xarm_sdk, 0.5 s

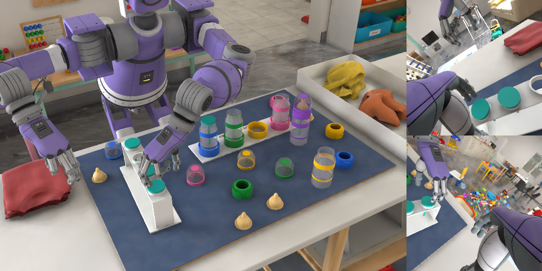R 521 -388 227, 0 0 -100, 94 34 0, 64, tips 15 7 124, 24 87 125, 7 87 125, -10 40 67. L 571 -166 157, -1 1 -100, -14 99 1, 68, tips 15 -5 125, 24 -88 125, 7 -89 125, -10 -41 66. Base. Camera 1331 -419 841, -73 36 -58, 47 88 -4
right.set_servo_cartesian([520.9, -388.2, 226.6, -180.0, 0.1, 109.7])
right.set_gripper_position(570)
right.move_thumb(15.1, 7.3, 124.0)
right.move_index(23.8, 86.7, 125.3)
right.move_middle(6.6, 86.6, 124.9)
right.move_ring(-9.8, 40.3, 66.5)
left.set_servo_cartesian([570.7, -165.6, 156.6, 179.6, -0.4, -171.9])
left.set_gripper_position(601)
left.move_thumb(15.3, -5.4, 124.5)
left.move_index(23.9, -88.0, 125.1)
left.move_middle(6.7, -88.6, 125.0)
left.move_ring(-10.1, -40.7, 66.3)
base.move(0.0, 0.0, 0.0)

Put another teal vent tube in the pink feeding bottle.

right.set_servo_cartesian([520.8, -387.9, 226.5, -180.0, 0.0, 109.7])
right.set_gripper_position(567)
right.move_thumb(15.1, 7.1, 124.0)
right.move_index(23.7, 86.8, 125.3)
right.move_middle(6.7, 86.4, 124.9)
right.move_ring(-9.9, 40.1, 66.9)
left.set_servo_cartesian([571.8, -185.4, 151.6, 180.0, -0.2, -174.9])
left.set_gripper_position(605)
left.move_thumb(15.4, -5.1, 124.5)
left.move_index(23.9, -88.2, 125.1)
left.move_ring(-10.1, -40.7, 66.4)
base.move(-0.1, 0.0, 0.0)
